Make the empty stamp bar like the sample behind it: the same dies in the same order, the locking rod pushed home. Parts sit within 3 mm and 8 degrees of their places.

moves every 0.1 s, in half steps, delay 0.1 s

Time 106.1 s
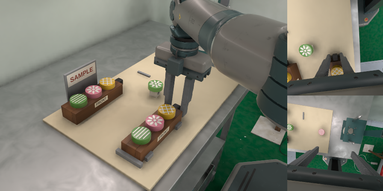C535 R572555468500600500559500581128e616502539 L524607387500600500581500442036e545531305

L507478505
L509454508500500500519e497484508
L516426519e495468511
L526406533500500500528
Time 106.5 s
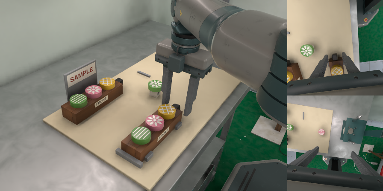C535 R572555468500600500559500581128e616502539 L524604388500600500581500442060e545530306

L536396546
L544394557500500500526
L549396563
L549400563500500500513
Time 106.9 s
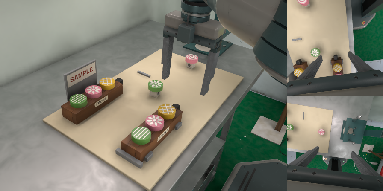C535 R572555468500600500559500581128e616502539 L529587394499600500581501442115e544519311

L543414554e497418551
L534432543
L522460527
L513480513
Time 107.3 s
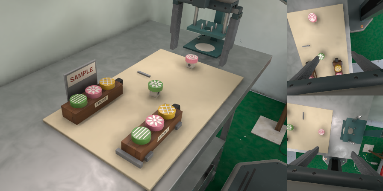C535 R572555468500600500559500581128e616502539 L536572404499600500581501442128e543504319

hold
hold
hold
hold
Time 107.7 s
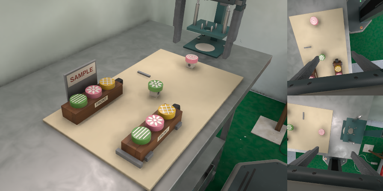C535 R572555468500600500559500581128e616502539 L537569405499600500581501442128e543501321

hold
hold
hold
hold
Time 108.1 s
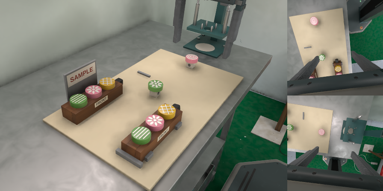C535 R572555468500600500559500581128e616502539 L537569405500600500581500442128e543501321

hold
hold
hold
hold
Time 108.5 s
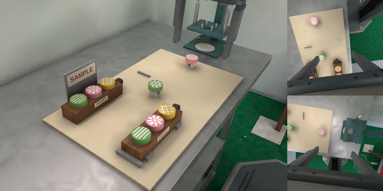C535 R572555468500600500559500581128e616502539 L537569405500600500581500442128e543501321

done
